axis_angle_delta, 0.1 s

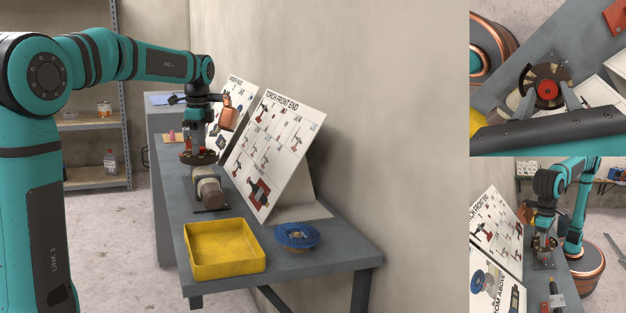R 370 504 117, 0 0 -100, 36 93 0, 48. Camera 316 -581 445, 14 94 -31, 99 -15 0

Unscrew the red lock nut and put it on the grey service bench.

position: 0.0 0.0 0.0; rotation: 0.00 0.00 -1.00 16.3
